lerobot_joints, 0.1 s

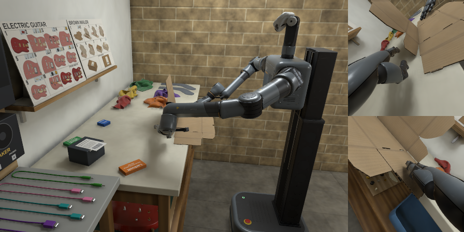R joints 9 85 -50 120 16 -18 55, 493 -270 814, 15 7 -99, 88 44 17, 28, tips 57 103 74, 33 142 97, 6 153 101, -22 145 97. L joints 54 60 -57 63 131 -58 -77, 652 280 859, 10 -23 -97, -33 91 -25, 51, tips 36 -81 98, 33 -142 97, 6 -153 101, -22 -144 97. Torso joints 643. Base. Camera 455 1445 1465, 12 -92 -37, -99 -14 2
{"right_j1.pos": 9.0, "right_j2.pos": 84.7, "right_j3.pos": -50.2, "right_j4.pos": 120.4, "right_j5.pos": 16.5, "right_j6.pos": -18.3, "right_j7.pos": 55.4, "right_grip.pos": 29, "right_thumb_x.pos": 57.5, "right_thumb_y.pos": 103.1, "right_thumb_z.pos": 74.1, "right_index_x.pos": 33.2, "right_index_y.pos": 141.9, "right_index_z.pos": 97.1, "right_middle_x.pos": 5.6, "right_middle_y.pos": 153.4, "right_middle_z.pos": 100.8, "right_ring_x.pos": -21.9, "right_ring_y.pos": 144.7, "right_ring_z.pos": 96.6, "left_j1.pos": 53.9, "left_j2.pos": 59.8, "left_j3.pos": -57.0, "left_j4.pos": 63.4, "left_j5.pos": 131.2, "left_j6.pos": -58.4, "left_j7.pos": -76.8, "left_grip.pos": 53, "left_thumb_x.pos": 35.9, "left_thumb_y.pos": -80.6, "left_thumb_z.pos": 97.5, "left_index_x.pos": 33.3, "left_index_y.pos": -142.5, "left_index_z.pos": 96.5, "left_middle_x.pos": 5.6, "left_middle_y.pos": -152.8, "left_middle_z.pos": 101.2, "left_ring_x.pos": -21.8, "left_ring_y.pos": -143.9, "left_ring_z.pos": 96.9, "t1.pos": 642.7, "forward.pos": 0.0, "left.pos": 0.0, "turn_left.pos": 0.0}

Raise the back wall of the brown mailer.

{"right_j1.pos": 14.9, "right_j2.pos": 85.2, "right_j3.pos": -56.3, "right_j4.pos": 120.3, "right_j5.pos": 22.7, "right_j6.pos": -20.6, "right_j7.pos": 52.0, "right_grip.pos": 14, "right_thumb_x.pos": 57.5, "right_thumb_y.pos": 103.1, "right_thumb_z.pos": 74.1, "right_index_x.pos": 33.2, "right_index_y.pos": 140.0, "right_index_z.pos": 99.0, "right_middle_x.pos": 5.6, "right_middle_y.pos": 134.5, "right_middle_z.pos": 117.5, "right_ring_x.pos": -22.0, "right_ring_y.pos": 144.7, "right_ring_z.pos": 96.2, "left_j1.pos": 54.2, "left_j2.pos": 59.2, "left_j3.pos": -57.2, "left_j4.pos": 62.8, "left_j5.pos": 130.9, "left_j6.pos": -58.6, "left_j7.pos": -76.7, "left_grip.pos": 53, "left_thumb_x.pos": 36.1, "left_thumb_y.pos": -80.7, "left_thumb_z.pos": 97.3, "left_index_x.pos": 33.4, "left_index_y.pos": -142.5, "left_index_z.pos": 96.5, "left_middle_x.pos": 5.6, "left_middle_y.pos": -153.2, "left_middle_z.pos": 100.8, "left_ring_x.pos": -22.2, "left_ring_y.pos": -144.4, "left_ring_z.pos": 96.6, "t1.pos": 642.1, "forward.pos": 0.0, "left.pos": 0.0, "turn_left.pos": 0.0}
